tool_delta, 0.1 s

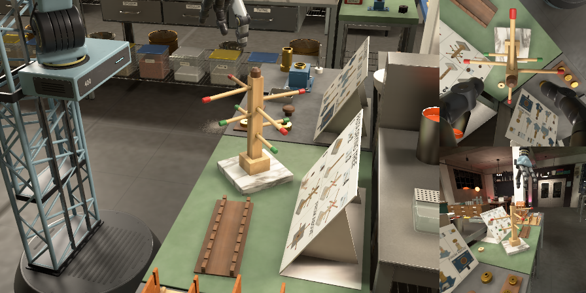R 25 397 1277, 10 99 6, -43 -1 90, 80, tips 0 -53 175, 30 124 157, 0 50 178, -30 125 157. Camera 872, -1 50 86, 100 2 0

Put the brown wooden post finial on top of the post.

done
